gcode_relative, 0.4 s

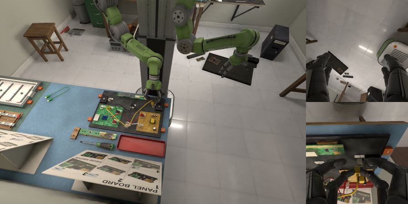R 358 44 54, 42 2 -91, -1 100 2, 44, tips 18 -30 130, 18 30 131, -18 14 144, -18 -13 144. L 126 524 175, -17 20 -96, 35 -90 -25, 126, tips 18 74 147, 18 -74 147, -18 -74 147, -18 74 147. Base. Camera 871 117 825, -55 -8 -83, -15 99 1

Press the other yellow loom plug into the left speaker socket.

T1 G91 G1 X0.2 Y0.7 Z8.8 A0.0 B0.0 C0.0 S43.9
T2 G91 G1 X0.4 Y0.1 Z-0.2
